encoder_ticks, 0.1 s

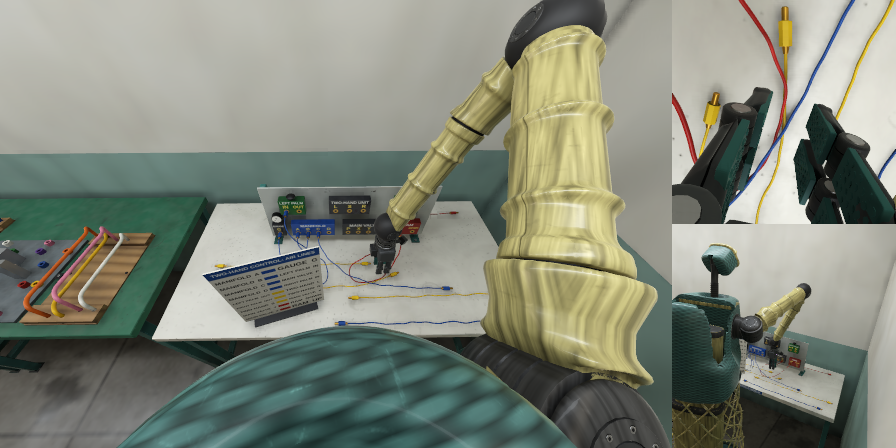R joints 124 30 7 129 74 27 8, 504 -315 119, -2 -6 -100, -98 21 0, 30. Torso joints 827. Base. Head -16 49. Camera 125 -23 873, 63 -18 -75, -28 -96 0
3456,2389,2126,3515,2887,2353,2140,30,827,0,0,2048,1863,2604

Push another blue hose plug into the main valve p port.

3467,2424,2092,3521,2864,2355,2158,30,827,0,0,2048,1863,2604
